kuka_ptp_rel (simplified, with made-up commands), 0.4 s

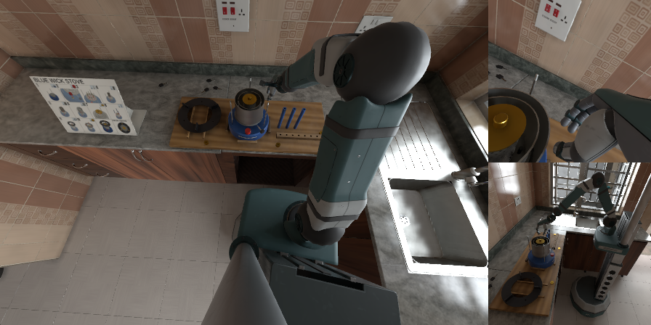R joints -16 25 113 1 22, 606 187 243, 3 25 -97, 100 -2 3, 25, tips 15 27 124, 24 66 125, 6 66 125. Torso joints 784. Base. Head 12 67. Camera -3 185 831, 38 8 -92, 20 -98 0

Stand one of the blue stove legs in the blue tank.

PTP_REL {A1 2.55, A2 0.25, A3 1.11, A4 -2.42, A5 2.83}
GRIP(24.8)
